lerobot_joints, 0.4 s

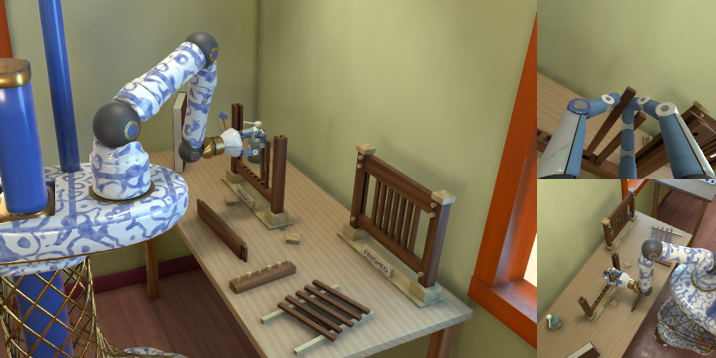R joints -37 62 12 122 29 -97 79, 526 310 959, 97 23 -1, 23 -97 6, 9, tips 0 -18 147, 6 7 144, -7 7 144. Torso joints 592. Base. Camera -12 -1296 1635, 30 85 -44, 95 -32 4
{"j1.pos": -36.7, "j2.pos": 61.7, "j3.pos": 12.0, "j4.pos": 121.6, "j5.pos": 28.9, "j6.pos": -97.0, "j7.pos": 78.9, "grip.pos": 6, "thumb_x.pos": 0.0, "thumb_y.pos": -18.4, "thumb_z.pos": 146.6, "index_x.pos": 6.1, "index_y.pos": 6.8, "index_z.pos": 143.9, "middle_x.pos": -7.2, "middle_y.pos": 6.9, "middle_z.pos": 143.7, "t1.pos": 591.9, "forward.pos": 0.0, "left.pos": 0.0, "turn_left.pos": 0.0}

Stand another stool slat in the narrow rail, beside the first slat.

{"j1.pos": -36.5, "j2.pos": 63.0, "j3.pos": 10.1, "j4.pos": 121.9, "j5.pos": 25.1, "j6.pos": -97.8, "j7.pos": 80.1, "grip.pos": 0, "thumb_x.pos": 0.0, "thumb_y.pos": -8.6, "thumb_z.pos": 142.5, "index_x.pos": 1.4, "index_y.pos": 0.7, "index_z.pos": 140.6, "middle_x.pos": -2.7, "middle_y.pos": 1.9, "middle_z.pos": 140.5, "t1.pos": 591.9, "forward.pos": 0.0, "left.pos": 0.2, "turn_left.pos": 0.0}
